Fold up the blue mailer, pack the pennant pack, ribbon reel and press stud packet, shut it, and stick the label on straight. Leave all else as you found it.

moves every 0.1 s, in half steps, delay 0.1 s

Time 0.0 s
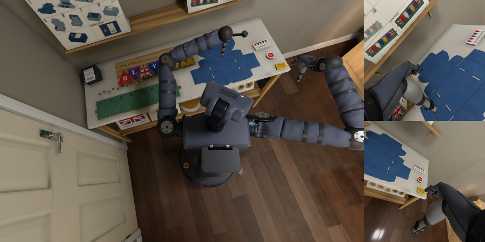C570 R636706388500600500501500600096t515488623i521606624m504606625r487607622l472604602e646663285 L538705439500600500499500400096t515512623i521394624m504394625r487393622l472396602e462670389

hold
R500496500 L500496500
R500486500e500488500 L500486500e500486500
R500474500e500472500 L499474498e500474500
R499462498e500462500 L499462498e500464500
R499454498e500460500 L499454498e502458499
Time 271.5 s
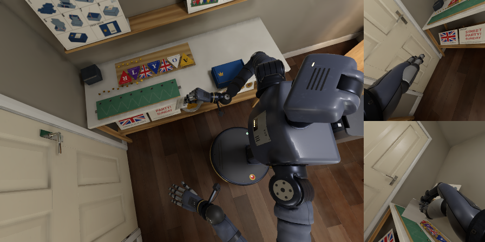C570 R484714355411546499454412508000t515542623i524552625m506552625r490543556l478542551e591708414 L485727229494600502593507464029t555396574i526357597m504347602r483355598l460377585e563663159

B500500468
R501500502 L499500503 B500500460
B500500454
B500500448
R501498502500502500500 B500500442
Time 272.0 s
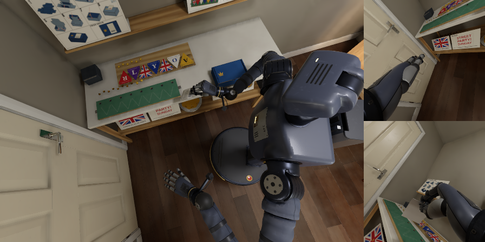C570 R493714370412546512456412515000t515542623i524552625m506552625r490543556l478542551e606708413 L477727245494600503587507451029t555396574i526357597m504347602r483355598l460377585e545663164

B500500436
B500500431
B500500427
L499500503 B500500424
R503500501 B500500422
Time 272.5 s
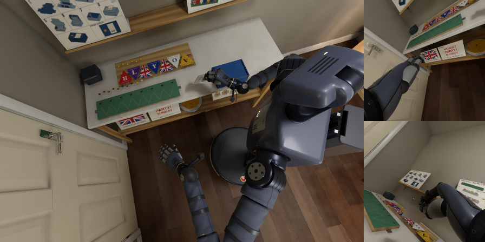C570 R516714393418546534461412526000t515542623i524552625m506552625r490543556l478542551e635709406 L467727276495600504572507430029t555396574i526357597m504347602r483355598l460377585e514663179

B500500419
B500500418
R500500500 B500500417
B500500418
B500500418
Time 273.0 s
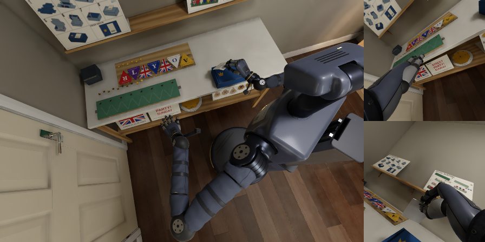C570 R549714412433546558471412537000t515542623i524552625m506552625r490543556l478542551e666708388 L467727316497600506547507412029t555396574i526357597m504347602r483355598l460377585e482664209

B500500420
B500500423
B500500427
B500500430
B500500435
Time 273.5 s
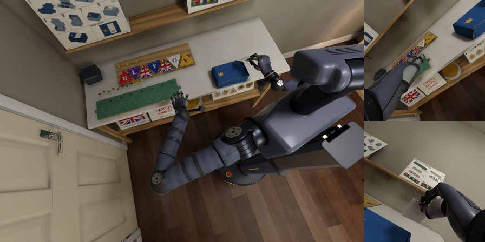C570 R584714419452546575483412544000t515542623i524552625m506552625r490543556l478542551e690708362 L478727351498600506519507402029t555396574i526357597m504347602r483355598l460377585e461664245

B500500440
L499498498 B500500446
B500500452
R497500499 L499500498 B500500459
B500500466
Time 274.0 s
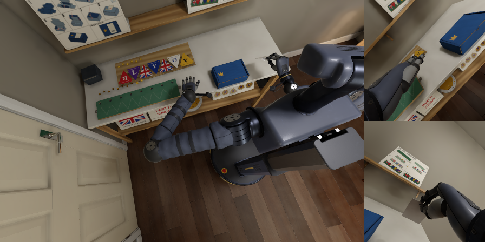C570 R610714418469546583492412546000t515542623i524552625m506552625r490543556l478542551e702708339 L492727374500600507498507400029t555396574i526357597m504347602r483355598l460377585e453663275

B500500474
Rt501511496m499492495 B500500481
L499500498 B500500489
R498500501
L499500498
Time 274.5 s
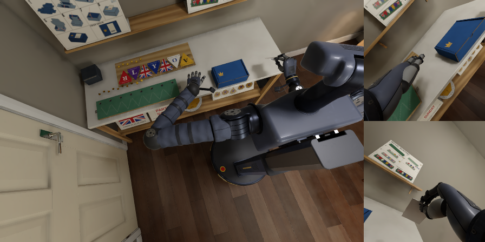C570 R620714416476546585496412547000t515542623i524552625m506552625r490543556l478542551e705709329 L499727381500600507491507401029t555396574i526357597m504347602r483355598l460377585e452663288

hold
hold
hold
R457500490500496500500 L501508509504514499500
R414500481500492500500 L500518517506530498500
R394498480500490500500 L497524521508534497500
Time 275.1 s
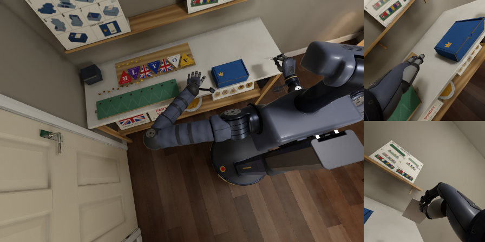C570 R616714416475546585495412547000t515542623i524552625m506552624r490543556l478542551e702712329 L499728382500600508486508401029t555396574i526357597m504347602r483355598l460377585e452663288

R394500483500490500500e421560512 L497522524509534496500
R398500485500488500500e420552518 L501520526509534496500
R398500489500488500500e419548519 L503520529509534496500
R397500495500490500500e414542523 L503522529509534496500
R396500503500490500500e413534528 L503520532509534496500
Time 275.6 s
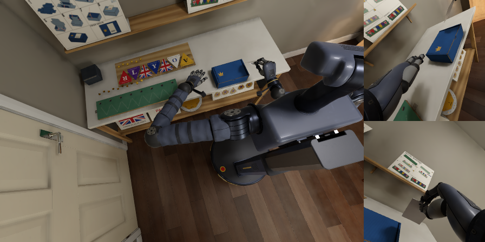C570 R587714411467546582491412546000t515542623i524552625m506552624r490543556l478542551e680729332 L499734389507599514456516412029t555396574i526357597m504347602r483355598l460377585e452667292

R401502519500490500500 L504522534508534494500
R414506534498490501500 L506522537508534494500
R448528540 L509520538507534495500
R479548536 L510520537505534494500
R497536521 L513520537507534493500
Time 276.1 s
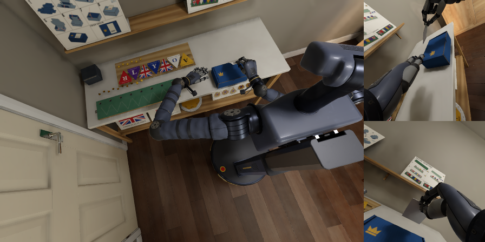C570 R563717417461546579488412546000t515542623i524552625m506552624r490543556l478542551e659735340 L500740398517597517431525431029t555396574i526357597m504347602r483355598l460377585e454678302

L514520541507534493500
R503502501m499493496 L515520543504534492500
L515518540504532492500
L510512525502520496500
hold
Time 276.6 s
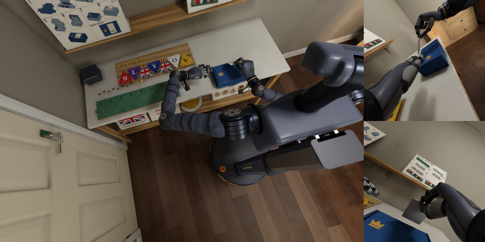C570 R562722420461546579488412546000t515542623i524552625m505552625r490543556l478542551e659735341 L505745409531594515416534458029t555396574i526357597m504347602r483355598l460377585e462691319

Rm500494497
hold
hold
hold
hold
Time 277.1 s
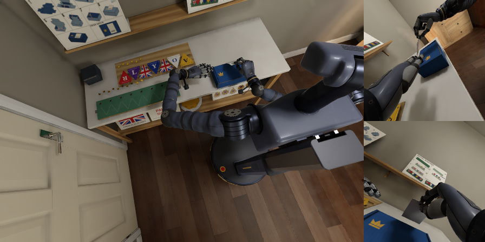C570 R562722420461546579488412546000t515542623i524552625m505552625r490543556l478542551e659735341 L505745410531594514415534460029t555396574i526357597m504347602r483355598l460377585e463692321

hold
L502500499
R502498499
hold
R500500500
hold
R500502500 L505500504
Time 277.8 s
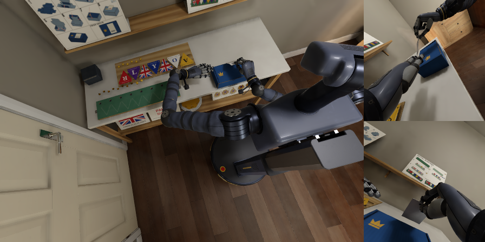C570 R563721420461546579488412546000t515542623i524552625m505552625r490543556l478542551e659735341 L505745410531594514415534460029t555396574i526357597m504347602r483355598l460377585e463692321

R500514500 L528508517500504500500e510504522
R503526501 L553518532500510500500e524514546
R503532498 L564522541500512500500e534520557
R503530491 L560522539500510500500
R505528482 L536512524501506502500
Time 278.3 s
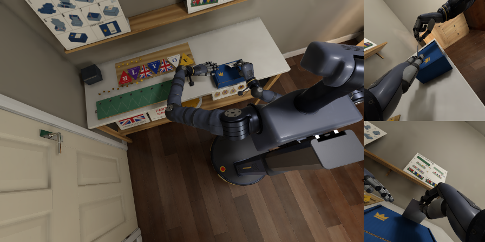C570 R563727419461546579488412546000t515542623i524552625m505552625r490543556l478542551e659735340 L517749417532594512412534466029t555396574i526357597m504347602r483355598l460377585e468695329

R505526479499500498500
R505528479496500498500e510496490 L499498498
R505530482494500499500e509498492 L499500498502500499500
R504532488e504500492 L500500500
R503528491496500498500e503500493
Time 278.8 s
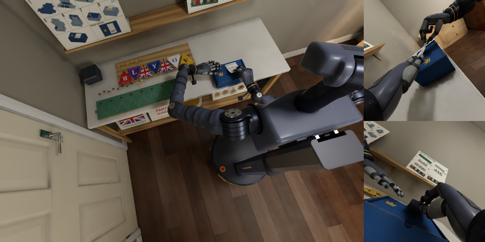C570 R564735414461549578487413548000t515542623i524552625m505552625r490543556l478542551e662735337 L519750419532594512412534468029t555396574i526357597m504347602r483355598l460377585e471696333

R501516494
hold
hold
hold
L536502507
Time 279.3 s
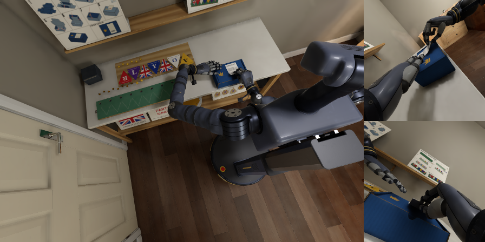C570 R565738413461550577486414549000t515542623i524552625m505552625r490543556l478542551e662735336 L519750419532594512412534468029t555396574i526357597m504347602r483355598l460377585e471696333

L572506516
L585512522
L577518520
L552522513e525512522
L526524506e516508513
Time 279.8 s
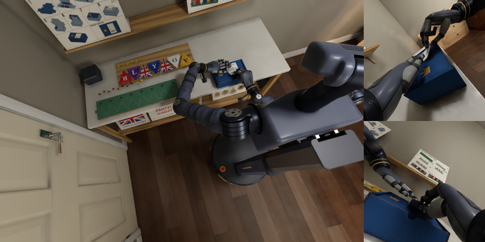C570 R564738413461550577486414549000t515542623i524552625m505552625r490543556l478542551e662735336 L537754423532594511412534468029t555396574i526357597m504347602r483355598l460377585e477700339

L508524502
L503524498
L500516500i501500500
Li501501502
Li500501502m500503503
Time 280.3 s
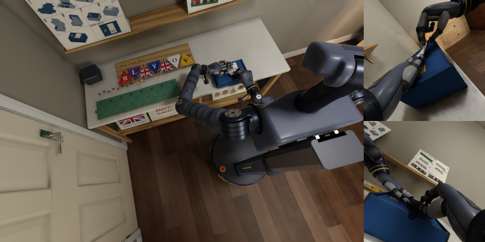C570 R564738413461550577486414549000t515542623i524552625m505552625r490543556l478542551e662735336 L539758424533593513412536468031t555396574i527356595m505344599r483354596l460377585e480702340

Lm499503504r499502502
Rt501508497i499495498m500495497 Lm499504505r499502503
Rt500503499i500498499m500498499 Li500501501r499503503
Rt500499500i500501500m500501500
Rt500498500i500502500m500502500
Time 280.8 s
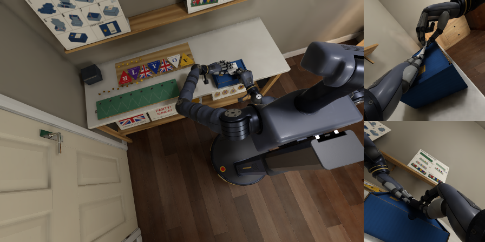C570 R564738413461550577486414549000t515541623i524553625m505553625r490543556l478542551e662735336 L539758424534593513412536468030t555396574i527356596m504345600r482354596l460377585e480702340

Rt500497500i500503500m500503500 Li501502502m500504505
Rt500496500i500505500m500505500 L499508498m500505505r500503503
Rt500487500i500511500m500511500r500498504l500498504 Li501502503r500503504
Rt501486500r500499503l500499503 Lr500503504
Rt501487501m501507501r500498506l501498506 Lm499505506
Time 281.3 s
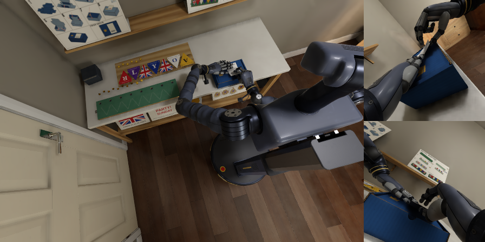C570 R564738413461550577486414549015t515532624i524562625m505562625r490542558l478540553e662735336 L540758424534593513412536468030t555396574i527356596m504345600r482355597l460377585e480702340

Rt501491501
Rm501501500l500500503 Li500502502m499506506
Ri500501501r500500502l500500502 Lm499506506r499503504
Rt500497500r500500502l500500502 Li500501501
Rt500498500r500500502 Li500501500m500506507r499502502
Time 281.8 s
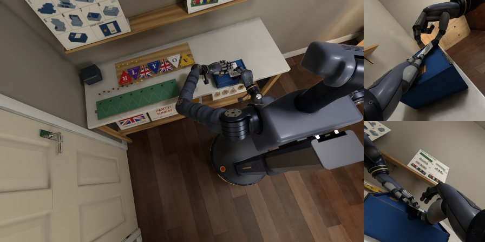C570 R565738414461550577487414549028t515524624i524566625m506566625r490540563l478539558e662735336 L540758424534593513412537469029t555396574i527356597m504346601r482355597l460377585e480702340

R501502497r500500502
R503496491t500499500 Li500502501
R506488481 Li500503502r500503503
R511486463t501500500 Lr499504503
R519486450500502500500t501501500 Li499502502m497507508
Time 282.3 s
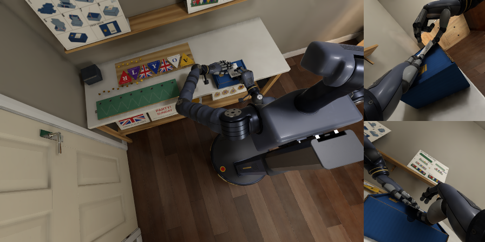C570 R565736411461550577486414549028t515523624i524567626m506566625r490540565l479539559e663735335 L540758424534593513412537469029t555396574i528357596m507346601r483355597l460377585e480702340

R536488461501510494500t501502500 Lr499503503
R551488482499520488500t500503500 L494506499m497507507r499504504
R569488506498520487500t500503500 L497486495494498509500i499502503m497506506
R585488525498516489500 L497470485493498512500m497506506r500504505
R591486545495510493500e563474515 L505478461i499500501r500501502
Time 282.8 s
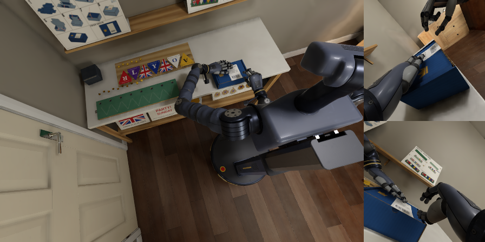C570 R580733406475553581486415551025t516526624i524567626m506566625r490540565l479539559e670733325 L539755423531594512411534468026t555396574i527359599m503350605r482359600l460377585e479701340

R585484561495504496500 L515498444i500498499m500500501r501497498
R573482579491498497500 L512520458i501497498m502496496r501496496
R558480591484496494500e550466570 L504528485m502495495
R538480602477490494500e543458599 L502520499i500500499m502500499
R520480600473486492500e536450609 L502508499498502501500i500499498m502501500
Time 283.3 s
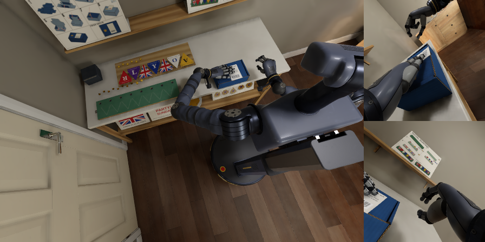C570 R599728425478562575482422560024t516527624i524566626m506566625r490540566l479539559e686725336 L541757414530595511411532467030t555396574i527356597m503345601r483355597l460377585e474700334

R511486563481490494500e520464571 L503488493i500501500r499501501
R504494519e507486524 L506474484i500499499m502501501
Re499500503 L511480463e476480483
L513500448i500497496m500500501
R497502499 L507520464i500498497
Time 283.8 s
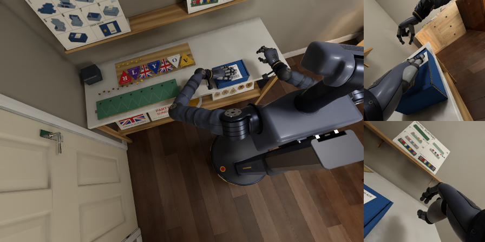C570 R601726436476571566476429567024t516527624i524566626m506566625r490540566l479539559e691717351 L543754408529595511411531468029t555396574i527356597m505347601r482355598l460377585e471698332

L501526487m499500500
L500518500i500498498
Li500499499
hold
Li500501500m499502502r501501501
